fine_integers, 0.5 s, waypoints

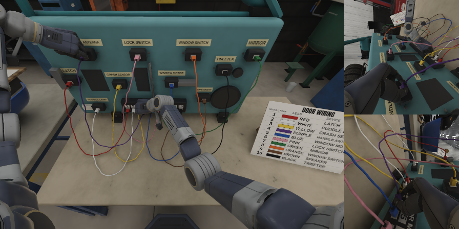R 655 154 134, 65 1 -76, -7 100 -4, 0, tips 25 41 122, 15 63 126, 7 45 62, -10 43 56, -22 42 51. L 655 364 447, 66 3 -75, 1 100 5, 3, tips 17 -34 124, 16 -59 125, 7 -45 63, -10 -43 56, -22 -42 51. Base. Head 0 48. Camera 111 3 710, 67 0 -74, 0 -100 0
65462,15406,13443,-1017,24292,-173,0,2542,4070,12167,1515,6265,12574,653,4505,6241,-1026,4270,5578,-2187,4184,5083,65456,36444,44721,383,24214,491,316,1656,-3365,12403,1647,-5906,12516,671,-4455,6278,-984,-4283,5592,-2217,-4182,5135,0,0,0,5,8383

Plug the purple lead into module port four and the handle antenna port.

65427,15275,13446,-844,24216,-123,0,1449,5844,11369,2119,3051,11048,640,4413,6331,-1060,4217,5624,-2116,4098,5166,65259,36365,44808,310,24333,556,0,1951,-6367,11103,2129,-3079,11119,668,-4459,6272,-1016,-4317,5611,-2117,-4181,5035,-15,75,7,35,8373
